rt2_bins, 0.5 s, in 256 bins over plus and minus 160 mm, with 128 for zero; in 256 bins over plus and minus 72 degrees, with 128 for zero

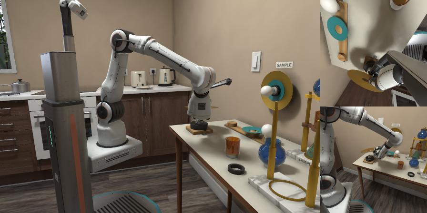R 425 -324 155, 75 64 -15, -12 -10 -99, 0, tips 21 56 176, 32 74 177, 9 75 176, -14 60 80, -31 59 73. Base. Camera -427 -929 366, 66 73 -19, 74 -68 -3

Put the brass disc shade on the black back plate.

0 125 129 128 128 127 129 255 128 128 128 128 128 128 128 128 128 128 128 128 128 128 128 128 128 128
